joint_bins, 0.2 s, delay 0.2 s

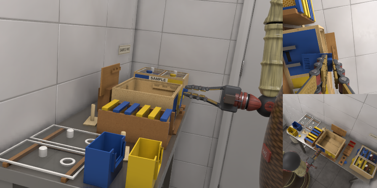R joints 73 34 68 87 -65 -95 -91, 397 -341 137, 99 -15 2, -4 -12 99, 11. Torso joints 385. Base. Camera 444 682 349, 13 -96 -24, -98 -15 11

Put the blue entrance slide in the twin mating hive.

128 128 128 128 128 128 128 14 128 128 128 128
